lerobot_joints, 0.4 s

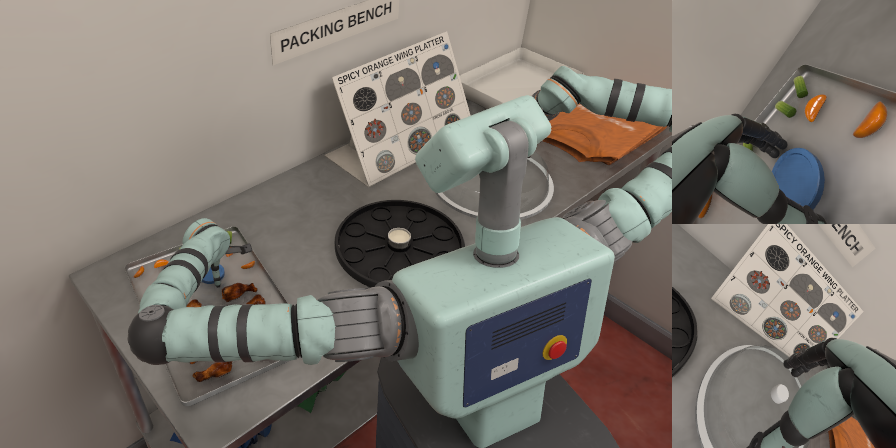R joints 52 115 -24 130 -107 74 -153, 423 -331 242, 0 0 -100, 100 0 0, 81, tips 13 -10 103, 18 89 104, 3 90 105. L joints 51 80 -52 104 72 -59 63, 552 359 18, 0 0 -100, -100 0 0, 71, tips 13 3 105, 18 -81 105, 4 -81 105. Torso joints 207. Base. Camera -468 505 1024, 68 -31 -66, -42 -91 -1
{"right_j1.pos": 51.6, "right_j2.pos": 115.0, "right_j3.pos": -23.7, "right_j4.pos": 129.9, "right_j5.pos": -107.3, "right_j6.pos": 73.6, "right_j7.pos": -152.7, "right_grip.pos": 100, "right_thumb_x.pos": 12.6, "right_thumb_y.pos": -10.3, "right_thumb_z.pos": 103.3, "right_index_x.pos": 17.8, "right_index_y.pos": 89.0, "right_index_z.pos": 104.3, "right_middle_x.pos": 3.4, "right_middle_y.pos": 89.6, "right_middle_z.pos": 105.3, "left_j1.pos": 51.2, "left_j2.pos": 80.3, "left_j3.pos": -51.8, "left_j4.pos": 103.8, "left_j5.pos": 71.9, "left_j6.pos": -58.5, "left_j7.pos": 63.1, "left_grip.pos": 88, "left_thumb_x.pos": 12.9, "left_thumb_y.pos": 2.7, "left_thumb_z.pos": 104.7, "left_index_x.pos": 17.9, "left_index_y.pos": -81.3, "left_index_z.pos": 105.5, "left_middle_x.pos": 3.8, "left_middle_y.pos": -80.9, "left_middle_z.pos": 105.4, "t1.pos": 206.9, "forward.pos": 0.0, "left.pos": 0.0, "turn_left.pos": 0.0}

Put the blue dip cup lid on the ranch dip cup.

{"right_j1.pos": 51.6, "right_j2.pos": 114.9, "right_j3.pos": -23.6, "right_j4.pos": 129.8, "right_j5.pos": -107.4, "right_j6.pos": 73.8, "right_j7.pos": -152.8, "right_grip.pos": 100, "right_thumb_x.pos": 12.6, "right_thumb_y.pos": -10.3, "right_thumb_z.pos": 103.3, "right_index_x.pos": 17.8, "right_index_y.pos": 89.0, "right_index_z.pos": 104.3, "right_middle_x.pos": 3.4, "right_middle_y.pos": 89.6, "right_middle_z.pos": 105.3, "left_j1.pos": 51.0, "left_j2.pos": 80.1, "left_j3.pos": -51.9, "left_j4.pos": 103.7, "left_j5.pos": 71.5, "left_j6.pos": -58.4, "left_j7.pos": 63.2, "left_grip.pos": 69, "left_thumb_x.pos": 13.0, "left_thumb_y.pos": -9.4, "left_thumb_z.pos": 104.8, "left_index_x.pos": 17.9, "left_index_y.pos": -70.7, "left_index_z.pos": 105.5, "left_middle_x.pos": 3.8, "left_middle_y.pos": -73.3, "left_middle_z.pos": 105.4, "t1.pos": 206.9, "forward.pos": 0.0, "left.pos": 0.0, "turn_left.pos": 0.0}
